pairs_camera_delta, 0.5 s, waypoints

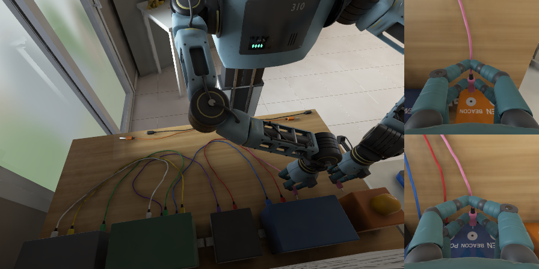R 311 167 639, 4 59 81, 99 -13 5, 0, tips 18 -8 126, 19 2 123, -19 14 131, -19 -10 131. L 470 146 647, 4 59 81, 99 -13 5, 0, tips 18 3 131, 19 -6 131, -19 -12 130, -19 11 129. Base. Camera 674, -4 -59 -81

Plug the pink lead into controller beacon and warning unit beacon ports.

R: position x=+1 y=+0 z=+0 rotation rx=+0.1 ry=+0.2 rz=+0.4 grip=+1 thumb thumb_x=+0 thumb_y=+1 thumb_z=+0 index index_x=+0 index_y=-2 index_z=-1 middle middle_x=+0 middle_y=-19 middle_z=-9 ring ring_x=+0 ring_y=+19 ring_z=-10 | L: position x=+2 y=+6 z=-5 rotation rx=+0.2 ry=+1.4 rz=+2.0 thumb thumb_x=+0 thumb_y=-27 thumb_z=-20 index index_x=+0 index_y=+39 index_z=-32 middle middle_x=+0 middle_y=+34 middle_z=-23 ring ring_x=+0 ring_y=-35 ring_z=-24 | base forward=+0 left=+0 turn_left=+0.0
